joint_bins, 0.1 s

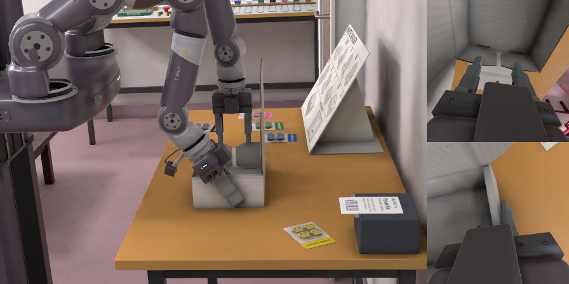R joints -17 57 22 116 12 -49 6, 433 -116 29, 57 0 -82, 0 -100 0, 14. L joints -12 43 20 104 -1 14 -77, 415 118 81, 0 0 -100, -100 -1 0, 58. Torso joints 776. Base. Camera 550 -1542 652, -11 94 -33, 99 9 -5

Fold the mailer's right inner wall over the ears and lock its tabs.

128 128 128 128 127 128 129 77 128 128 128 128 128 128 128 160 128 128 128 128
